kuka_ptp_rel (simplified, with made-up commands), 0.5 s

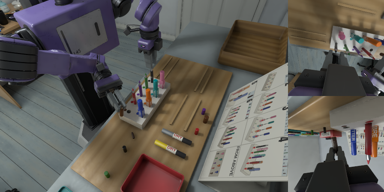R joints 115 12 53 139 -84 -140 14, 416 -101 116, 90 -26 -34, 24 96 -11, 14. L joints 156 26 38 126 -24 -67 87, 374 121 158, 0 0 -100, 20 -98 0, 24. Torso joints 658. Base. Camera 773 -312 610, -49 46 -74, 74 67 -7

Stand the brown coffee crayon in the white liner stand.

R: PTP_REL {A1 2.00, A2 -10.65, A3 -5.74, A4 -0.92, A5 -3.11, A6 -0.12, A7 11.09}
R: GRIP(0.0)
L: PTP_REL {A1 -0.15, A2 -0.04, A3 -0.08, A4 0.07, A5 -0.25, A6 0.27, A7 -0.01}
SET_torso({t1 1.4})
